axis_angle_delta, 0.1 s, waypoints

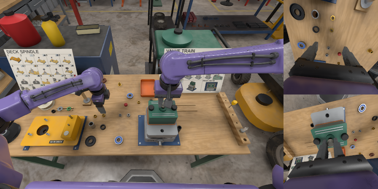R 413 -89 265, 0 0 -100, -3 100 0, 22. L 487 212 131, 0 0 -100, 100 2 0, 80. Base. Camera 124 1 715, 60 1 -80, 1 -100 0

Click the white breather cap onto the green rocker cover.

right position: 0.0 -0.1 -0.5; rotation: -0.49 0.45 -0.75 0.3; gripper: 0.0
left position: 0.0 0.0 0.0; rotation: 0.40 -0.87 -0.28 0.2
base: 0.0 0.0 0.0
